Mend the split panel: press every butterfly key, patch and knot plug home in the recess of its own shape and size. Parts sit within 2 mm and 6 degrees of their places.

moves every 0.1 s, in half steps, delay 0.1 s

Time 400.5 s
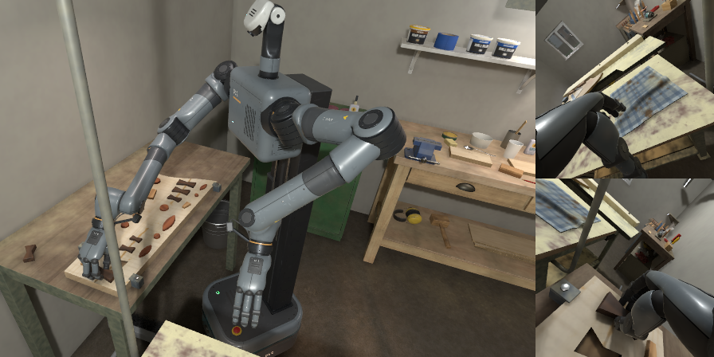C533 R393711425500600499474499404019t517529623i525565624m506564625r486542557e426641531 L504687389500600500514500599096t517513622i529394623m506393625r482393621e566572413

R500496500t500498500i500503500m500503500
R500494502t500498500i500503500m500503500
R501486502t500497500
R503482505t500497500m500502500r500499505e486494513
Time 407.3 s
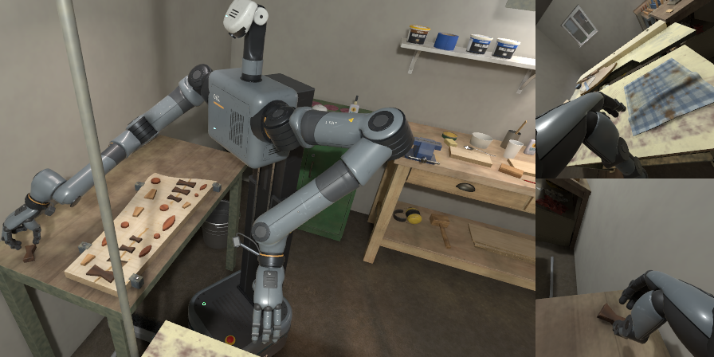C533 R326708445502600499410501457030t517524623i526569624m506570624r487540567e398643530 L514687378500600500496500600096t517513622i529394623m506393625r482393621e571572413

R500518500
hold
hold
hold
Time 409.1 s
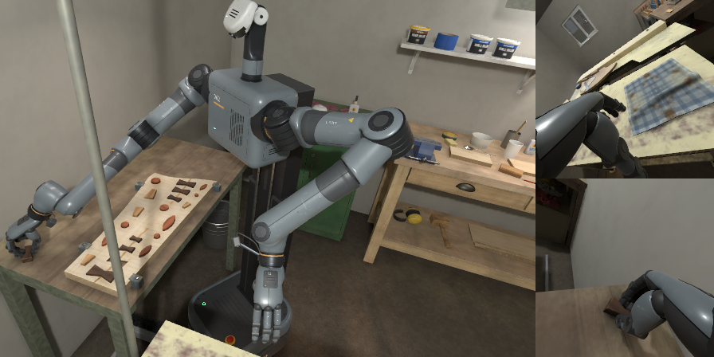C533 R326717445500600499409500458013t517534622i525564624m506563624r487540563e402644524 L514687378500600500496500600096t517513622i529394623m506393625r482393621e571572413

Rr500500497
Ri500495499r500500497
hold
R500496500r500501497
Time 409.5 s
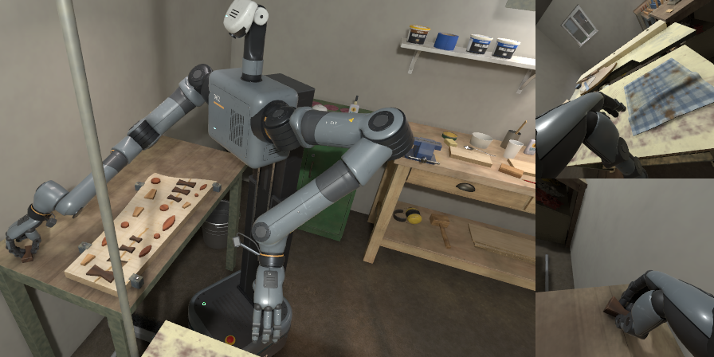C533 R326717445500600499409500458013t517533623i525563624m506563624r487540560e402644524 L514687378500600500496500600096t517513622i529394623m506393625r482393621e571572413

R502472501500498500500
R508446501500494500500e479494541
R533438499500484500500
R563448497500474500500r500501499
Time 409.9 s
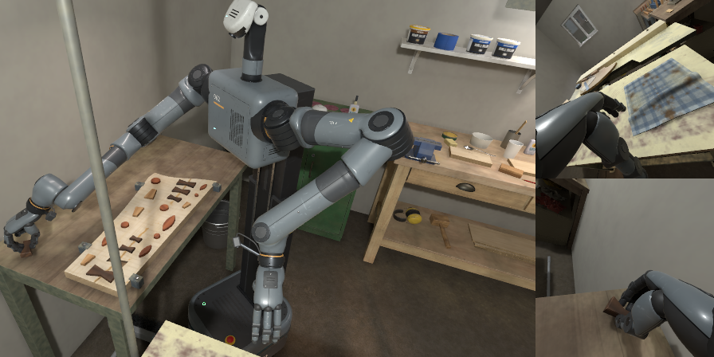C533 R327709445500600499411499455013t517533623i525563624m506563624r487541557e399643528 L514687378500600500496500600096t517513622i529394623m506393625r482393621e571572413

R584470494500472500500
R598490491501472498500
R603500489501472498500
R603502489501472498500
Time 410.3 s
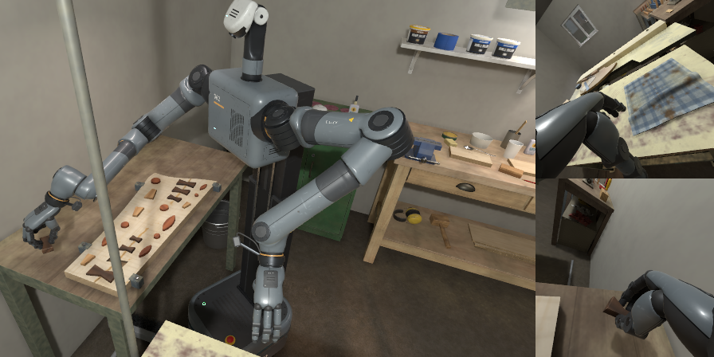C533 R347704443500600499422499437013t517533623i525563624m506563624r487542556e399646541 L514687379500600500496500600096t517513622i529394623m506393625r482393621e571572413

R602502493501470498500e507508534
R602500493499470497500e505506528
R601500490498472499500e508508521
R601500490500472500500
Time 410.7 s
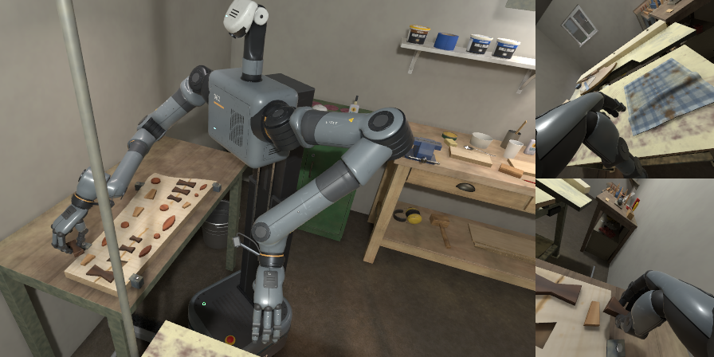C533 R369704441500600499438500422013t517533623i525563624m506563624r487542556e401649549 L514687379500600500496500600096t517513622i529394623m506393625r482393621e571572413

R603500491501472498500
R600502492501474498500
R587502493500478500500
R572504495500482500500
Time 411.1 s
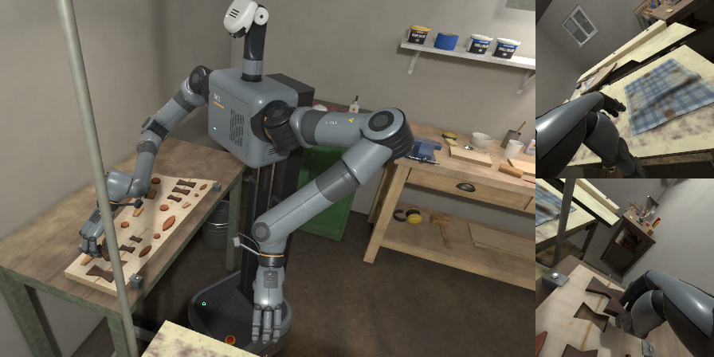C533 R391704439500600500455499411013t517533623i525563624m506563624r487542556e404651552 L514687378500600500496500600096t517513622i529394623m506393625r482393621e571572413

R543516497501490498500
R513524499501494498500
R500518500
R498506499
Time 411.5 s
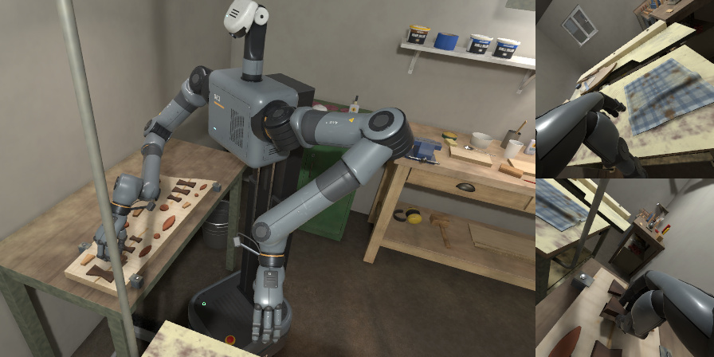C533 R399708439500600500462500408013t517533623i525563624m506563624r487542556e406653551 L514687378500600500496500600096t517513622i529394623m506393625r482393621e571572413

hold
hold
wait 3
R501502503497494501500
R503504503495490502500
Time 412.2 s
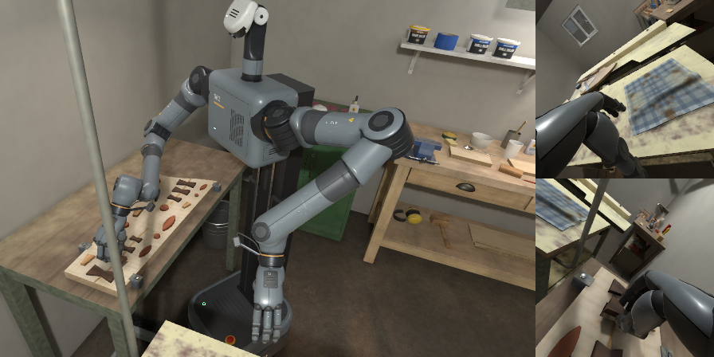C533 R399708439500600500462500408013t517533623i525563624m506563624r487542556e406653551 L514687378500600500496500600096t517513622i529394623m506393625r482393621e571572413

R501506503
R499506502
R500506500
R500508500
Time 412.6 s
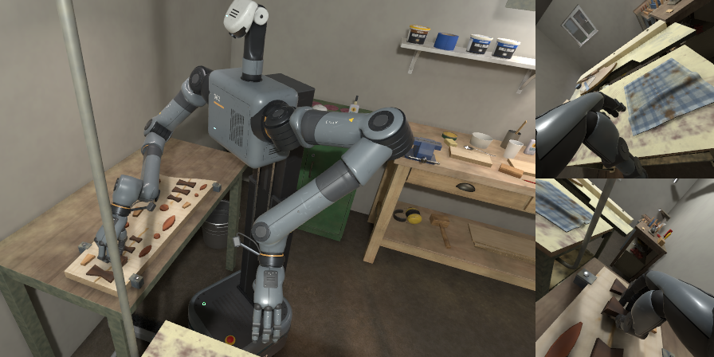C533 R399709439499600498466498406013t517533623i525563624m506563624r487542556e406653553 L514687379500600500496500600096t517513622i529394623m506393625r482393621e571572413

R500508500
R499508502
R499504502500498500500
hold
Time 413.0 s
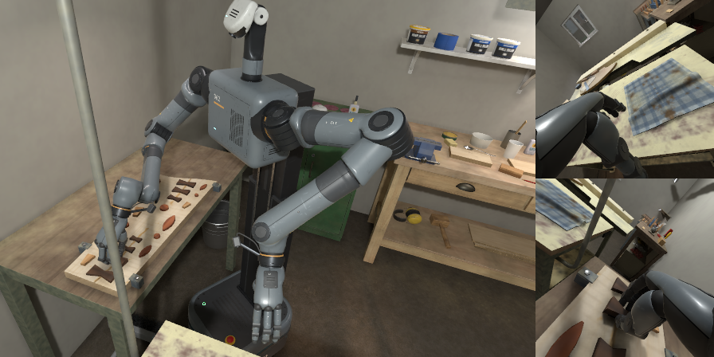C533 R399711439499600498466498406013t517533623i525563624m506563624r487542556e407653553 L514687378500600500496500600096t517513622i529394623m506393625r482393621e571572413

hold
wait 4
R500500500t500504499i500497499m500497499
R500502500t500501500i500499500m500499500
Rt500499500i500501500m500501500
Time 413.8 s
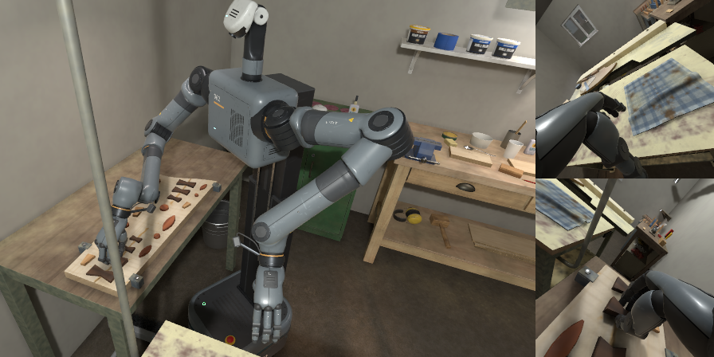C533 R399711439500600498467498406013t517533623i525563624m506563624r487542556e406653553 L514687378500600500496500600096t517513622i529394623m506393625r482393621e571572413

R502500501t500499500i500502500m500502500
R502496501t500498500i500503500m500503500
R500494500
R500488500m500501500
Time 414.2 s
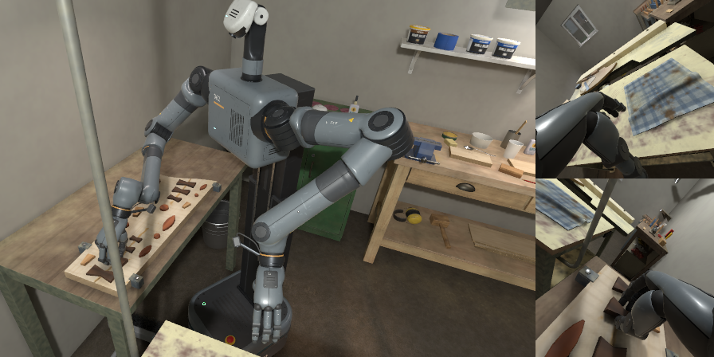C533 R399711439500600498467498406017t517531623i525565624m506565624r487542556e407653553 L514687378500600500496500600096t517513622i529394623m506393625r482393621e571572413

R500482504t500497500m500501500r500499504
R505482513503500499500t500497500r500499505
R508488521t500497500r500500507
R508500521503500499500i500501500r500499506
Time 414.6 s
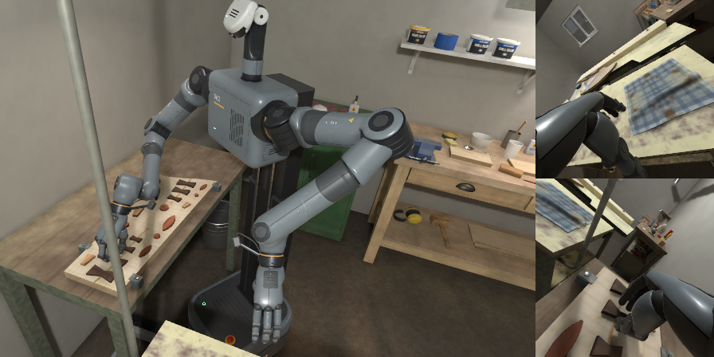C533 R399708440500600498467498406022t517528623i525567624m506566624r487541559e406652554 L514687378500600500496500600096t517513622i529394623m506393625r482393621e571572413

R505510513r500499505
R505514504m500501501
R502516501t500499501
R500512500r500500501
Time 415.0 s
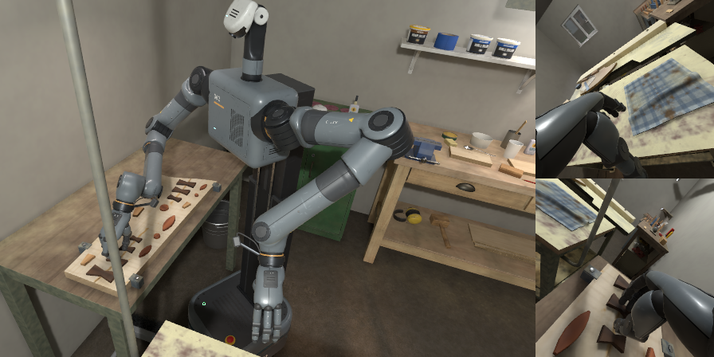C533 R401709443500600499467499406024t517527623i525567624m506567624r487540566e406653556 L514687379500600500496500600096t517513622i529394623m506393625r482393621e571572413

Ri500501501
hold
hold
Rm500502501e492494499
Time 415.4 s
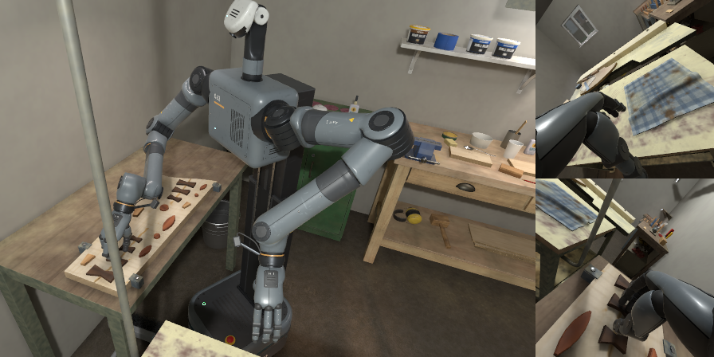C533 R401709443500600499467499406024t517526624i525566624m506566624r487540567e407653556 L514687379500600500496500600096t517513622i529394623m506393625r482393621e571572413

Re476480496
Ri500502501e464466493
Re460460491
R498506504503502499500t500499500i500504501m500504501e461458489
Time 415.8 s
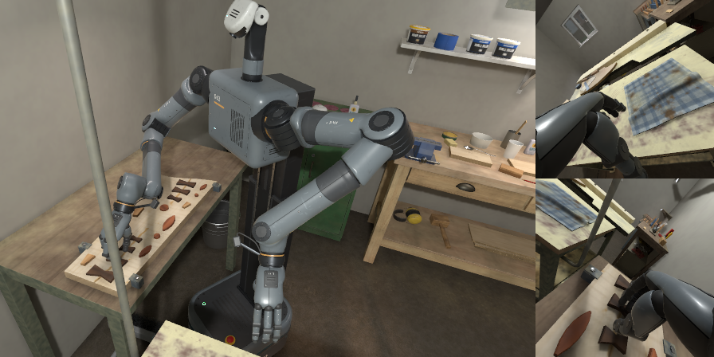C533 R401709443500600499467499406024t517526624i525566625m506567625r487540567e402649556 L514687379500600500496500600096t517513622i529394623m506393625r482393621e571572413

R494484513503506499500t500493499i501510500m500510500e471464502
R487460525503510499500t500488500i502518500m500517500e481472522
R475452550500516500500t500484500i502517499m500517499e489474550
R463462582500524500500t500483500i501515500m500515500e497470575
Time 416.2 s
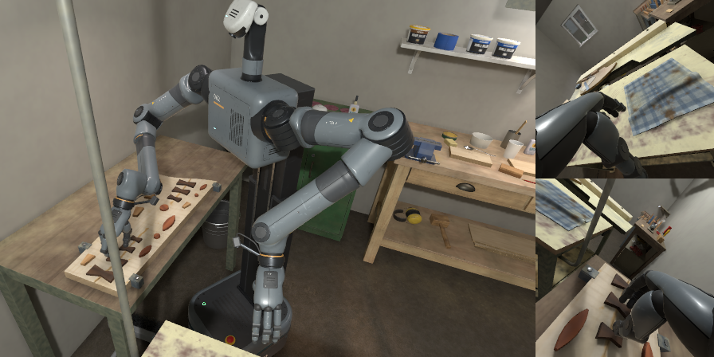C533 R400705446500600499463500407038t517521624i526575625m506576625r487540567e396641557 L514688378500600500496500600096t517513622i529394623m506393625r482393621e571572413

R458470598500528500500
R457472601501528498500m500504500
R459474598503530499500
R460472598502532501500
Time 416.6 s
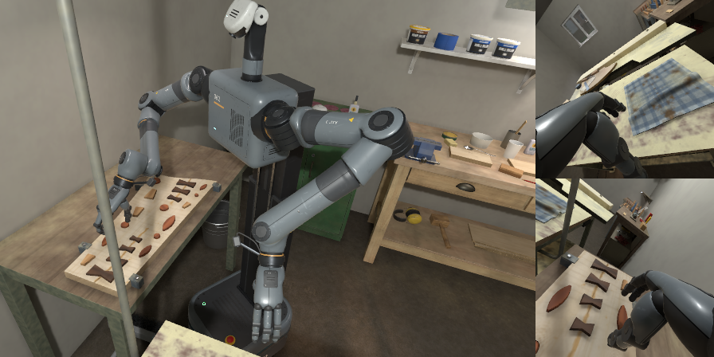C533 R391698466501600499445499416069t517505624i527590625m506590625r487540567e397634576 L514687379500600500496500600096t517513622i529394623m506393625r482393621e571572413

R463472597500532500500e517436575
R466472601500532500500e517422569
R468472602502532501500
R469472604502534501500
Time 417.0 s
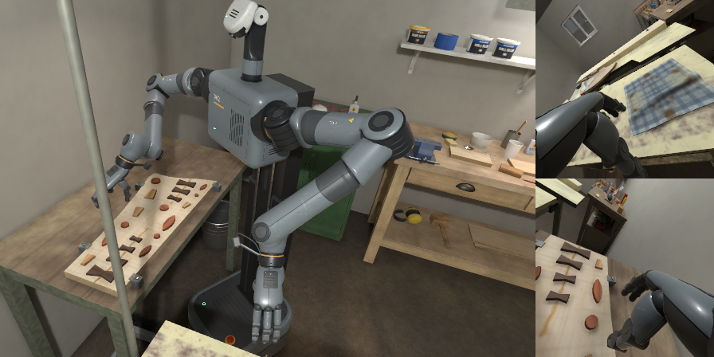C533 R383691487500600499427499432070t517504624i528590625m506590625r487540567e401620593 L514687378500600500496500600096t517513622i529394623m506393625r482393621e571572413

R471472603500534500500
R476472603501534498500
R479472605503534499500
R482472604502532501500
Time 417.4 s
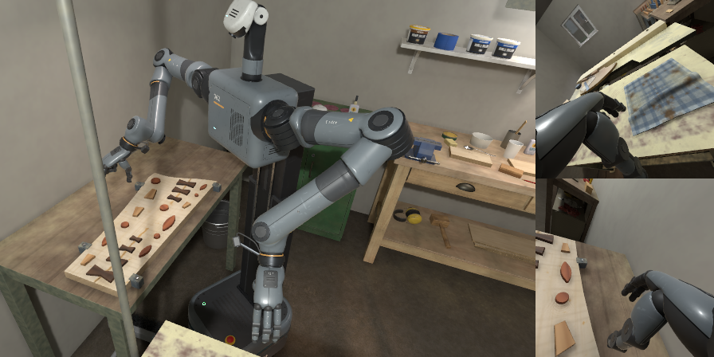C533 R377685510500600499412500453070t517504624i528590625m506590625r487540567e406595603 L514687379500600500496500600096t517513622i529394623m506393625r482393621e571572413

R484472605502530501500e523334444
R484472605501530498500
R483468606500530500500
R488470606500528500500
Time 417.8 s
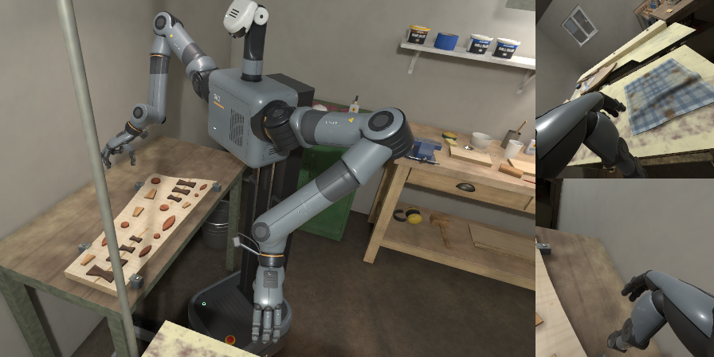C533 R373679533500600500403500475070t517504624i528590625m506590625r487540567e412561594 L514688378500600500496500600096t517513622i529394623m506393625r482393621e571572413

R491476594500524500500
R493480578501518498500e543470502
R495488546503510499500e530486507
Re510498502
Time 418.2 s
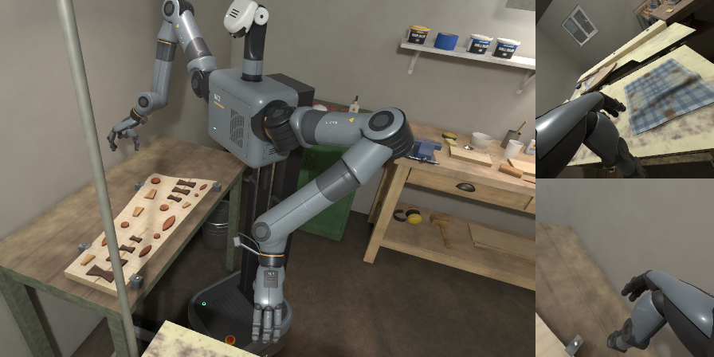C533 R371673554500600499400500492070t517504624i528590625m506590625r487540567e423548590 L514687379500600500496500600096t517513622i529394623m506393625r482393621e571572413

hold
R500500500500500500500
hold
hold
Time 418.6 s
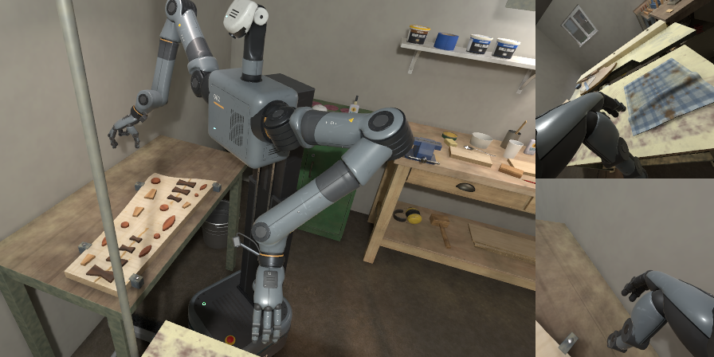C533 R371673555500600500400500494070t517504624i528590625m506590625r487540567e424548591 L514687378500600500496500600096t517513622i529394623m506393625r482393621e571572413

hold
hold
hold
hold
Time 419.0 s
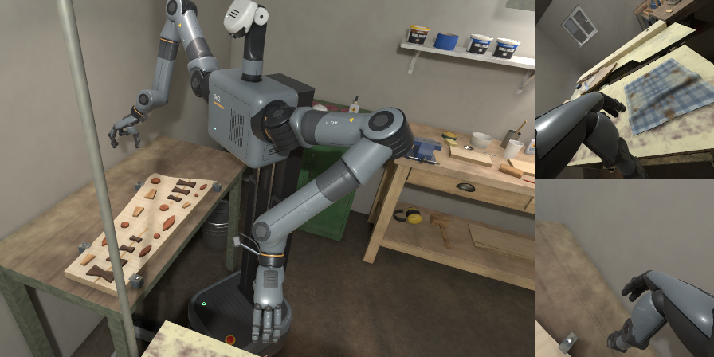C533 R371673556500600500400500494070t517504624i528590625m506590625r487540567e424548591 L514687379500600500496500600096t517513622i529394623m506393625r482393621e571572413

hold
hold
hold
hold
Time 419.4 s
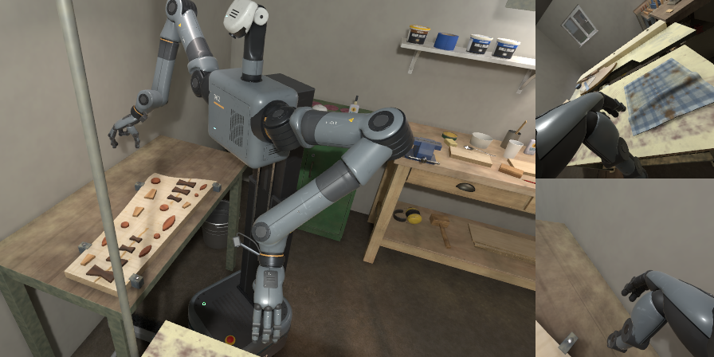C533 R371673556500600500400500494070t517504624i528590625m506590625r487540567e424548591 L514687379500600500496500600096t517513622i529394623m506393625r482393621e571572413

hold
hold
hold
hold
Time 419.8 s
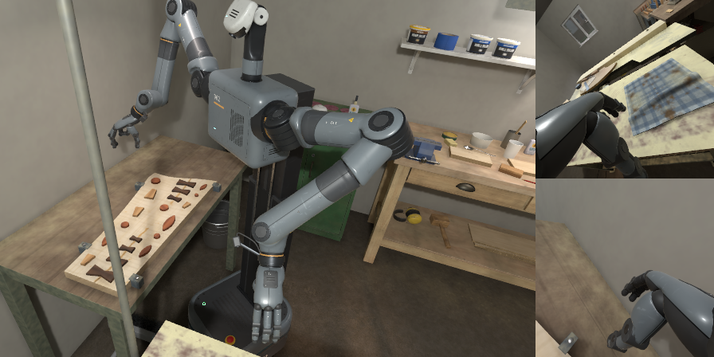C533 R371673556500600500400500494070t517504624i528590625m506590625r487540567e424548591 L514687378500600500496500600096t517513622i529394623m506393625r482393621e571572413

done
